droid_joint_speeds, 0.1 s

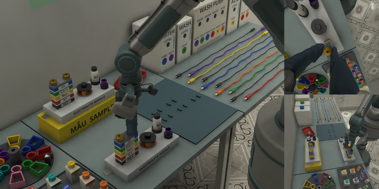R joints -23 34 106 5 40 -8, 517 222 145, -2 5 -100, -45 89 6, 24. Torso joints 264. Base. Camera 46 1115 943, 36 -75 -55, -91 -42 -2

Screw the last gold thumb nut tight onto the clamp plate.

[0.00, -0.04, 0.07, 0.02, -0.15, 0.50, 0.87, 0.000, 0.000, 0.000, 0.00]
